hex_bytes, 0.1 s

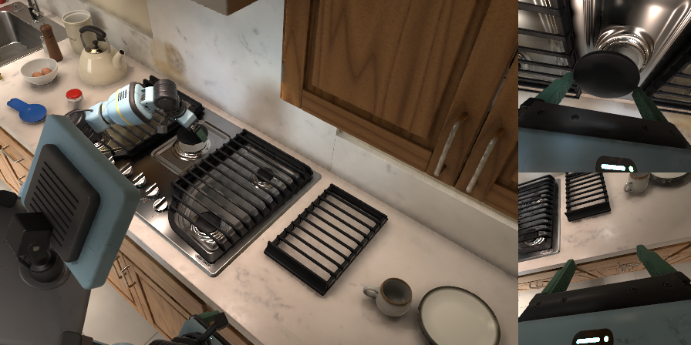R -52 935 424, 50 67 55, 75 -1 -66, 110. L -225 1022 1186, 28 92 27, -70 0 72, 107. Camera 2045, 0 72 69, 100 0 0

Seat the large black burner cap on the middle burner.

8008008008008008000007EC8798557E58077D61D1
